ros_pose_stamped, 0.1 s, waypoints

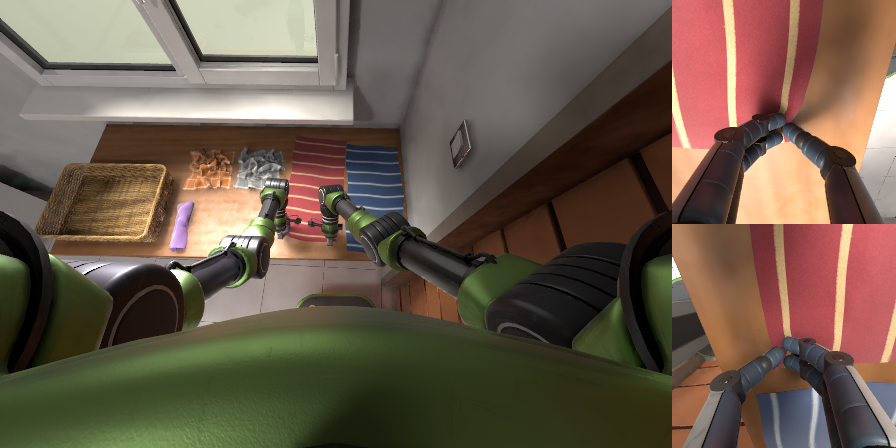R 413 21 18, -4 0 -100, 100 -7 -4, 0, tips 0 -8 146, 12 7 147, -12 6 147. L 440 214 18, -4 0 -100, -99 15 4, 0, tips 0 7 146, 12 -7 147, -12 -8 147. Base. Head 0 69. Camera 88 0 1010, 36 0 -93, 0 -100 0
right_pose: {position: {x: 0.4135, y: 0.0207, z: 0.0176}, orientation: {x: -0.732, y: -0.681, z: 0.014, w: 0.012}}
right_gripper: {position: 0.0000}
right_thumb: {thumb_x: 0.0000, thumb_y: -0.0084, thumb_z: 0.1458}
right_index: {index_x: 0.0115, index_y: 0.0065, index_z: 0.1469}
right_middle: {middle_x: -0.0115, middle_y: 0.0061, middle_z: 0.1469}
left_pose: {position: {x: 0.4396, y: 0.2144, z: 0.0177}, orientation: {x: 0.654, y: -0.757, z: -0.012, w: 0.016}}
left_gripper: {position: 0.0000}
left_thumb: {thumb_x: 0.0000, thumb_y: 0.0075, thumb_z: 0.1462}
left_index: {index_x: 0.0115, index_y: -0.0067, index_z: 0.1470}
left_middle: {middle_x: -0.0115, middle_y: -0.0079, middle_z: 0.1466}
base: {forward: 0.0000, left: 0.0000, turn_left: 0.000}
head: {pan: -0.001, tilt: 1.200}

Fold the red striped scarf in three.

right_pose: {position: {x: 0.4124, y: 0.0198, z: 0.0162}, orientation: {x: -0.732, y: -0.681, z: 0.016, w: 0.012}}
right_thumb: {thumb_x: 0.0000, thumb_y: -0.0044, thumb_z: 0.1439}
right_index: {index_x: 0.0115, index_y: 0.0022, index_z: 0.1450}
right_middle: {middle_x: -0.0115, middle_y: 0.0019, middle_z: 0.1450}
left_pose: {position: {x: 0.4393, y: 0.2145, z: 0.0141}, orientation: {x: 0.654, y: -0.756, z: -0.013, w: 0.017}}
left_gripper: {position: 0.0002}
left_thumb: {thumb_x: 0.0000, thumb_y: 0.0074, thumb_z: 0.1459}
left_index: {index_x: 0.0115, index_y: -0.0007, index_z: 0.1460}
left_middle: {middle_x: -0.0115, middle_y: -0.0015, middle_z: 0.1467}
base: {forward: -0.0002, left: -0.0007, turn_left: 0.000}
head: {pan: -0.010, tilt: 1.196}
